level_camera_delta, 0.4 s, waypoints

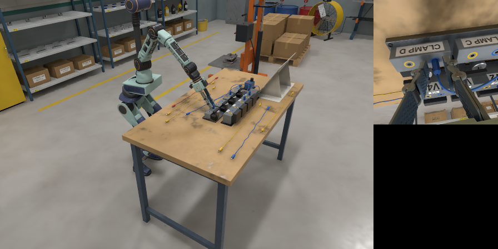R 149 864 1644, 49 84 -22, 41 0 91, 29. Base. Camera 944, -1 53 85, 100 2 0

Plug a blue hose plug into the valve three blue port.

R481477513506483517500
